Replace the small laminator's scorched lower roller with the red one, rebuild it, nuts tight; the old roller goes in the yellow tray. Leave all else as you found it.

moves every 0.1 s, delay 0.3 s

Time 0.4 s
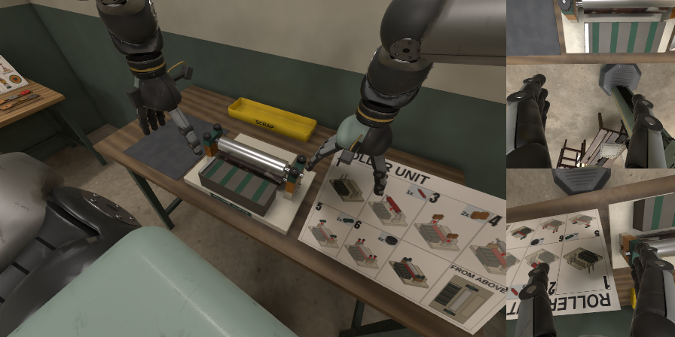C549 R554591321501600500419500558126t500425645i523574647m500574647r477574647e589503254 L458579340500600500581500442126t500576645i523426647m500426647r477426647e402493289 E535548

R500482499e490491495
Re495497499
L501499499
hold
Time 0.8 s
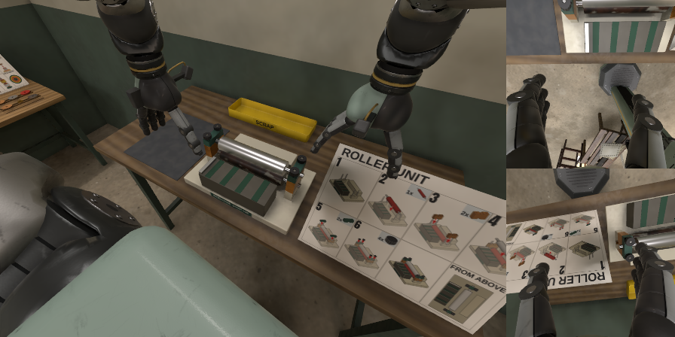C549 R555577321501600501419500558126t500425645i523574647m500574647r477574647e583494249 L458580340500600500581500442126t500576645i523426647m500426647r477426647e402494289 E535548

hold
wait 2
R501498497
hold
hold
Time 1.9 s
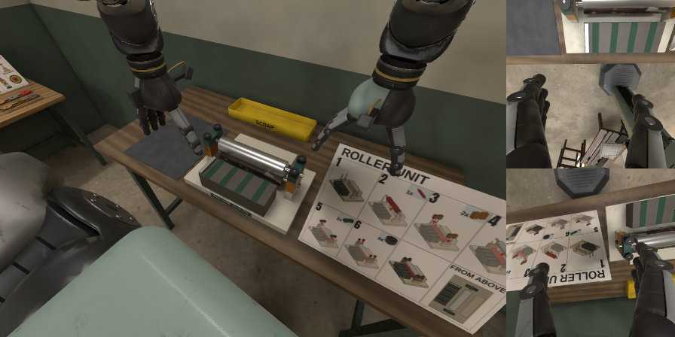C549 R555576321501600500419500558126t500425645i523574647m500574647r477574647e582493248 L458580340500600500581500442126t500576645i523426647m500426647r477426647e402494289 E535548

B512535506
B515543507
B518551509
B520556509
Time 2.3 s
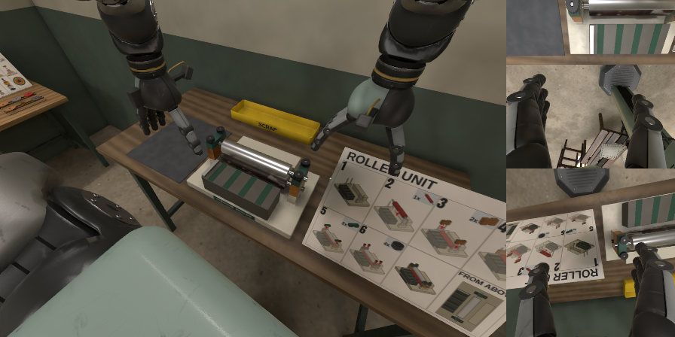C548 R554576322500600501419500558126t500425645i523574647m500574647r477574647e580493250 L458579341500600500581500442126t500576645i523426647m500426647r477426647e401494291 E535548

B520558510
B521560510
R500499497 B521559510
B520557510
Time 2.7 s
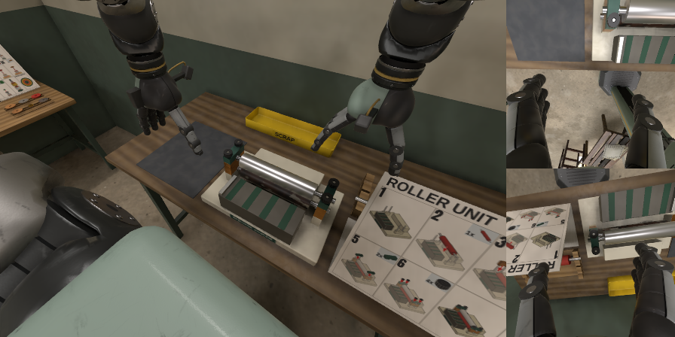C548 R554576321501600500419500558126t500425645i523574647m500574647r477574647e581493249 L458580340500600500581500442126t500576645i523426647m500426647r477426647e402494290 E535548

B518554509
B516547508
B514540507
B512532506
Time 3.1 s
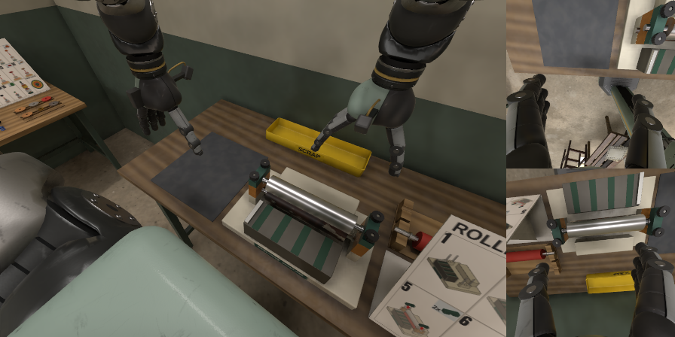C549 R554576321501600500419500558126t500425645i523574647m500574647r477574647e582493248 L458580340500600500581500442126t500576645i523426647m500426647r477426647e402494289 E535548

B508523504
B505513502
hold
hold
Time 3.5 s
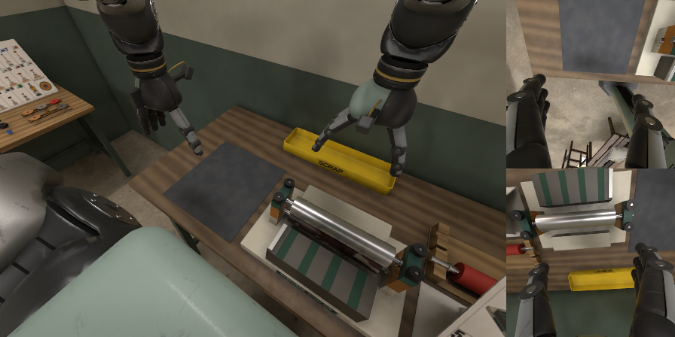C549 R555576320501600500419501558126t500425645i523574647m500574647r477574647e583493247 L459580340501600500581499442126t500576645i523426647m500426647r477426647e403493288 E535548

hold
hold
hold
hold
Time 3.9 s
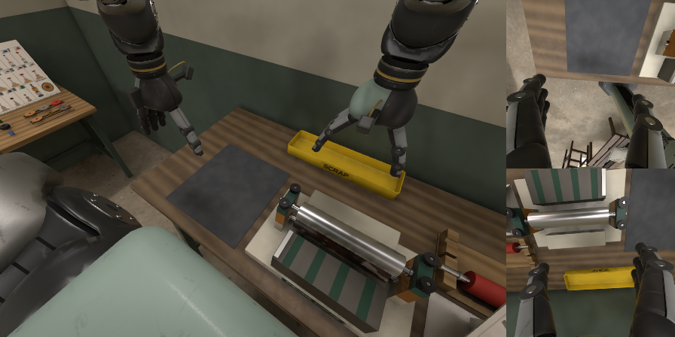C549 R555576320501600500419500558126t500425645i523574647m500574647r477574647e583493247 L459579340500600500581500442126t500576645i523426647m500426647r477426647e402493289 E535548

hold
hold
hold
hold
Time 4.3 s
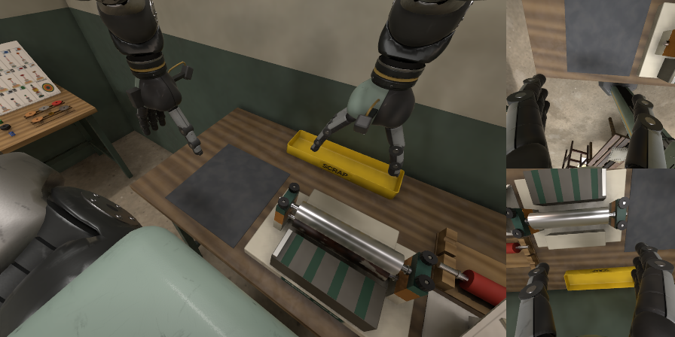C549 R554576321501600500419501558126t500425645i523574647m500574647r477574647e582493248 L458580340500600500581499442126t500576645i523426647m500426647r477426647e402494289 E535548

E493501
E471506
E439512
E408518
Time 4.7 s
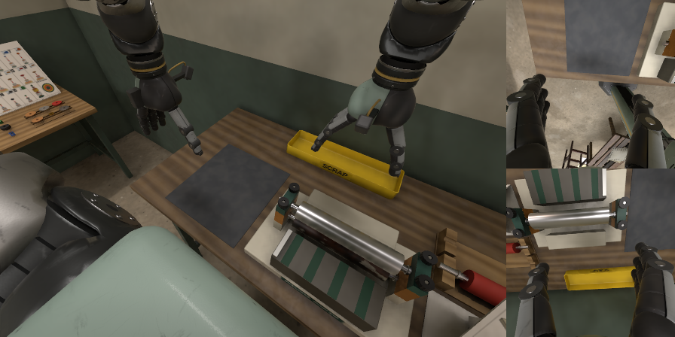C549 R555576321501600500419500558126t500425645i523574647m500574647r477574647e582493248 L458579340500600500581500442126t500576645i523426647m500426647r477426647e402494289 E535548

E392521
E396520
E420516
E453509
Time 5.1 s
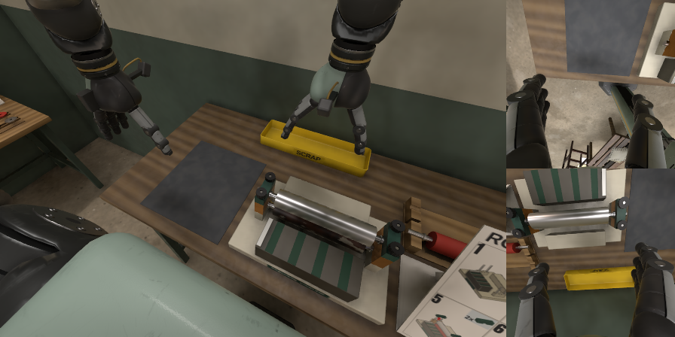C551 R534575330501600500408500540126t500425645i523574647m500574647r477574647e575492265 L435579329500600500592500460126t500576645i523426647m500426647r477426647e391493267 E523550

hold
hold
hold
hold
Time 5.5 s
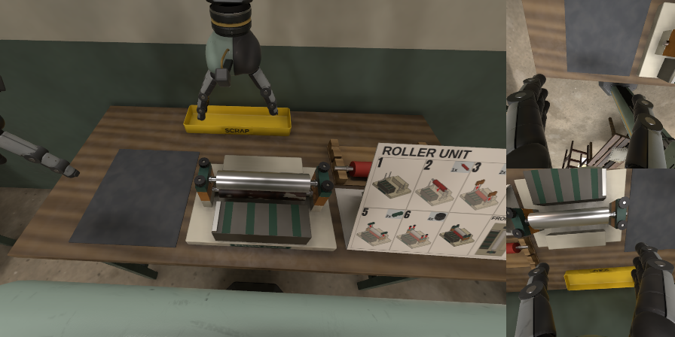C555 R493574335500600501400500503126t500425645i523574647m500574647r477574647e556490290 L402577298500600500600500497126t500576645i523426647m500426647r477426647e384491224 E501555

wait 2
Li500499500r500499500
Li500493497r500493497
Li500486493r500486493
Li500482490r500482490
Li500479487r500479487
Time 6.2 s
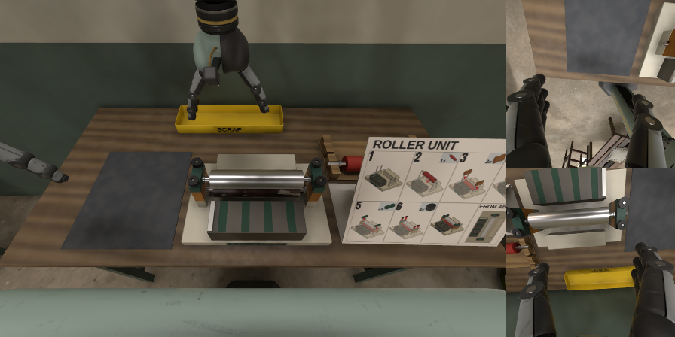C555 R490573335500600501400500501126t500425645i523574647m500574647r477574647e554490291 L400577295500600500600500499126t500576645i523425646m500426647r477425646e384491221 E500555

Li500485489r500485489
Li500490492r500490492
hold
hold
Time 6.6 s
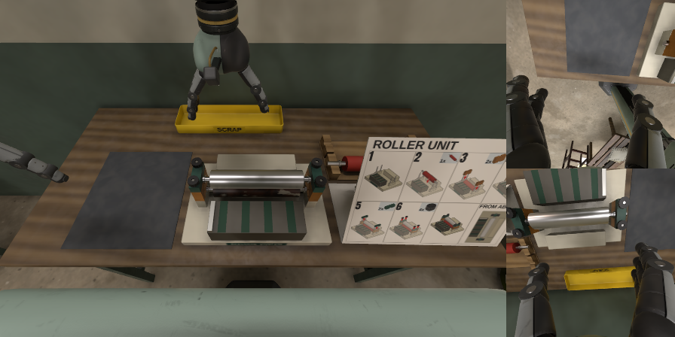C555 R490573335500600501400500501126t500425645i523574647m500574647r477574647e554490291 L400577295500600500600500499126t500576645i523405635m500426647r477405635e384491221 E500555

Ri500501500r500501500
Ri500508497r500508497
Ri500514493r500514493
Ri500524485r500524485
Ri500520487r500520487
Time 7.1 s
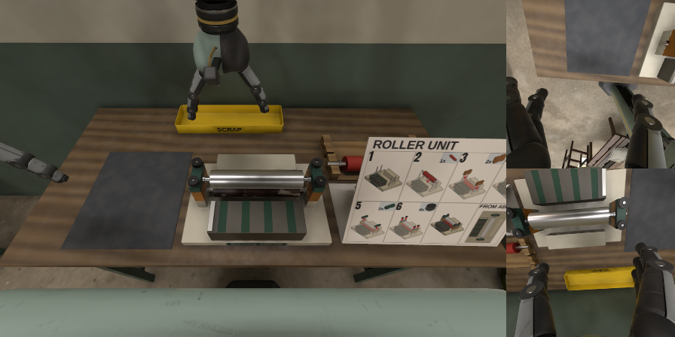C555 R490573335500600501400500501126t500425645i523575647m500574647r477575647e554490291 L400577295500600500600500499126t500576645i523398630m500426647r477398630e384491221 E500555

Ri500515489r500515489
Ri500508494r500508494
hold
hold
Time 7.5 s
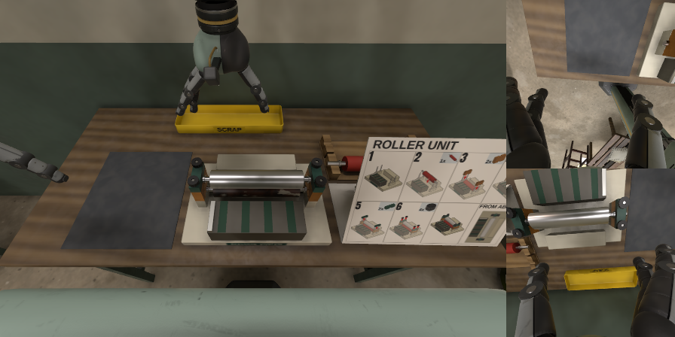C555 R490573335500600501400500501126t500424645i523597633m500574647r477597633e554490291 L400577295500600500600500499126t500576645i523398630m500426647r477398630e384491221 E500555

R504501497500501500500t500503500m500498500 Lt500497500m500503500
R508502496500503500500t500506500m500494500 Lt500494500m500506500
R514505493500507500500t500509500m500491500 Lt500491500m500509500
R520508490500510500500t500510500m500490500 Lt500490500m500510500
R527511487500513500500t500510500m500489500 Lt500490500m500511500
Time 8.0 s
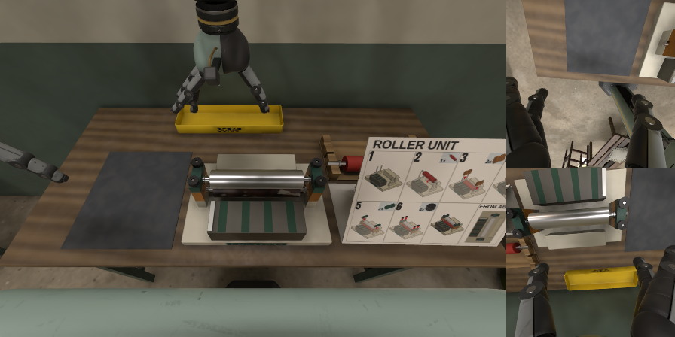C555 R491574334500600501400500501126t500425645i523603629m500573647r477603629e555490291 L401577295500600500600500499126t500575645i523398630m500427647r477398630e384491221 E500555

R532513485500515500500t500508500m500489500 Lt500492500m500511500
R534514484500517500500t500507499m500489499 Lt500493500m500511500
R536515483500518500500t500506499m500489499e537508501 Lt500494500m500511500
R536515482500518500500t500506500m500489500e536508498 Lt500494499m500511500
